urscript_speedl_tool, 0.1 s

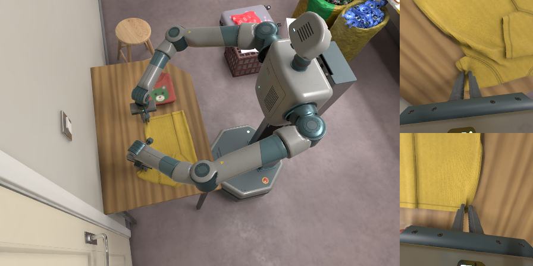R -196 1373 714, 0 100 0, -97 0 -24, 12. L -182 1373 430, -1 100 0, 94 1 -35, 13. Base. Camera 1387, 7 90 42, 100 -8 0

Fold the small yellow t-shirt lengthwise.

speedl(in_tool([0.000, 0.000, 0.000, 0.00, 0.00, 0.00]), a=5) # right
rq_move(231) # right
speedl(in_tool([0.000, 0.000, 0.000, 0.00, 0.00, 0.00]), a=5) # left
rq_move(230) # left
set_base([0.000, 0.000, 0.00])
